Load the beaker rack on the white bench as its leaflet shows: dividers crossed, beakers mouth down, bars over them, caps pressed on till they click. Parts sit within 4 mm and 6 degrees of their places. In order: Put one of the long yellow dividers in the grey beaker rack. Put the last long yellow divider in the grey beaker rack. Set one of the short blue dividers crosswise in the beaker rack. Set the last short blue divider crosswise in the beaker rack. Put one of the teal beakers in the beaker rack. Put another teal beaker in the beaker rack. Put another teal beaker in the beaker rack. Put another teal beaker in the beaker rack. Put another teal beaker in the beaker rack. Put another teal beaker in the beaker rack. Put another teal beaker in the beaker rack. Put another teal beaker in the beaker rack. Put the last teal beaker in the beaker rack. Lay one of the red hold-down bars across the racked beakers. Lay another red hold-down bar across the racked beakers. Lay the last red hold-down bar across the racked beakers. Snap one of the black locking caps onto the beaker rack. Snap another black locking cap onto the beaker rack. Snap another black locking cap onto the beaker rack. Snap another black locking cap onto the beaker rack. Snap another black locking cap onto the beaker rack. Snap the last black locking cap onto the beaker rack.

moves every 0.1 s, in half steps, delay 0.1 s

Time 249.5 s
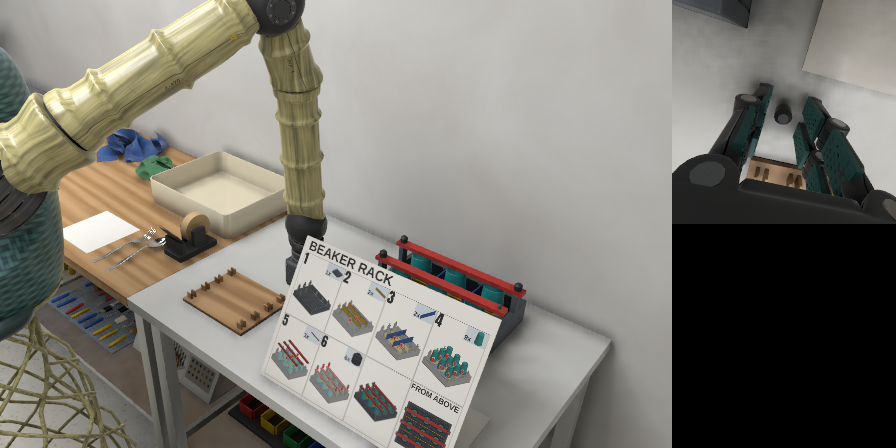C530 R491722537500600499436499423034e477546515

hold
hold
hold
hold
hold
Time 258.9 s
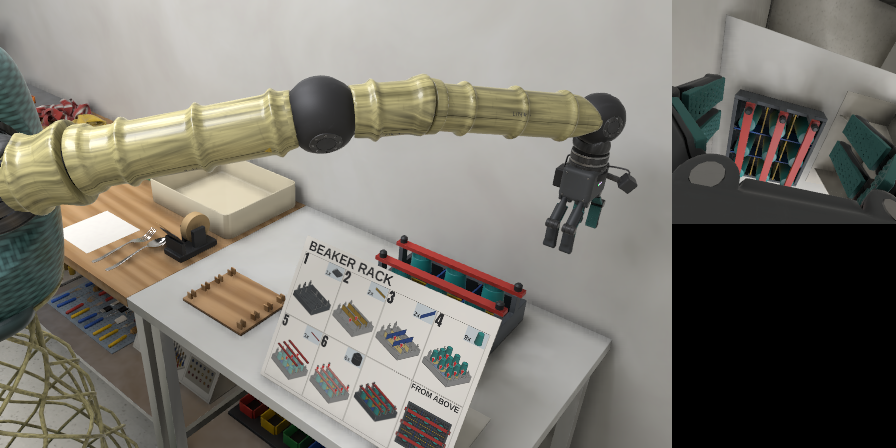C530 R616649504500600499436499423111e499581477

hold
hold
hold
hold
hold
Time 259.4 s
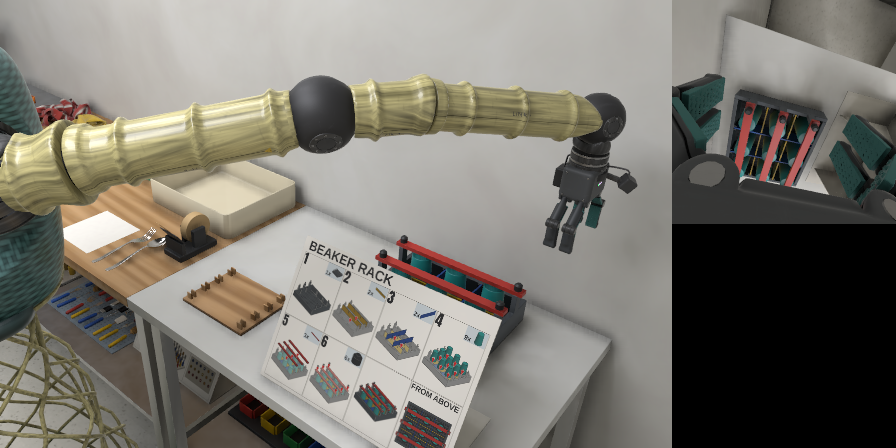C530 R616649504500600499436499423111e499581477

done
